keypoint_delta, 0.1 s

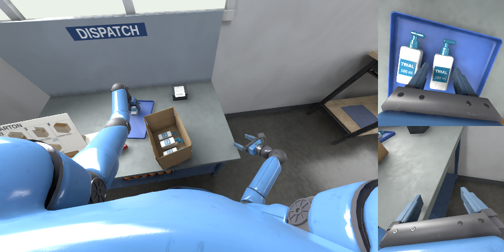R 339 740 358, -46 57 68, 83 0 56, 94. L -410 733 619, 0 98 18, 100 0 0, 60. Base. Camera 768, 0 85 53, 100 0 0

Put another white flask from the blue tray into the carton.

R500500500 L500508500500501500500500500 B500500500
